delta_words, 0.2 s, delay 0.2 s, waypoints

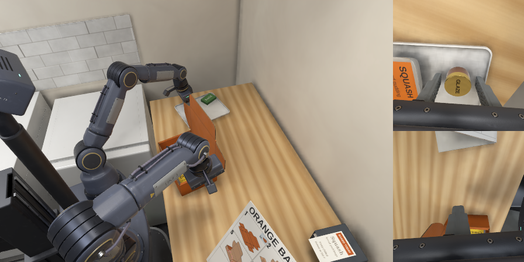R -1 731 460, 18 98 9, -88 21 -42, 0. L -104 907 1072, 12 99 6, -43 0 90, 62. Base. Camera 933, -4 72 70, 100 6 0

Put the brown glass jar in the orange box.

R near 1 tipaway 0 L up 1 tipaway 0 close 23 B501501500
